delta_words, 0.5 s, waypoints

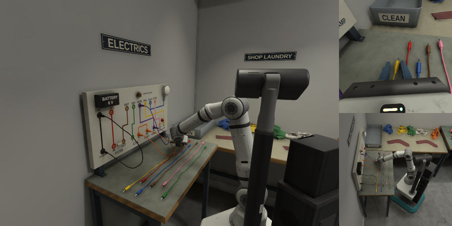R 78 477 1110, 16 63 76, 98 1 -21, 27. Base. Camera 492, 0 23 97, 100 0 0

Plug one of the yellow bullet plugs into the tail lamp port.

R down 2 tipaway 0 close 27
